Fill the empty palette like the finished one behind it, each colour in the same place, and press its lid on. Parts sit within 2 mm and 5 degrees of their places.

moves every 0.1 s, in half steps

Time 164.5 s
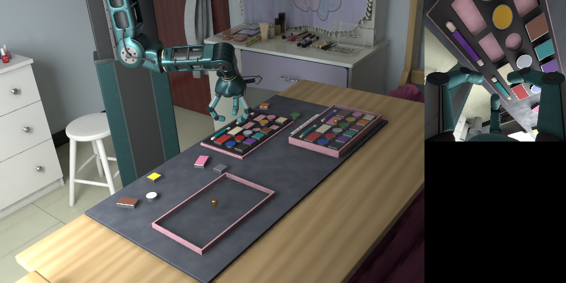C528 R495668596497600499474498403047t500468637i527516637m473516637e429604597

R447498403499504498500
R447500401499504498500
R447502401500504500500
R451506406500502500500
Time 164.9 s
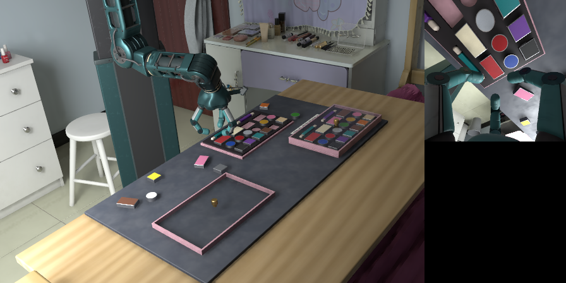C528 R484667574499600500471500404047t500468637i528516637m473516637e427604597

R455510412500502500500
R460514428
R469516441498502501500
R479518461
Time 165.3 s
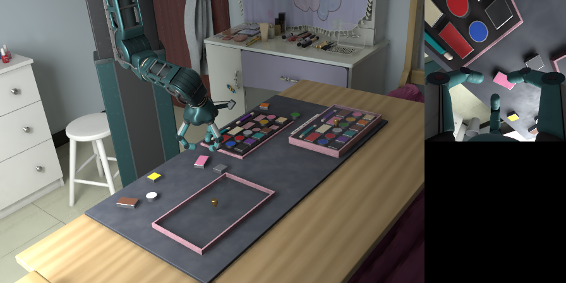C528 R475670558500600501470501405047t500468637i528516637m473516637e430604593

R488516477
R496510491
hold
R500500500
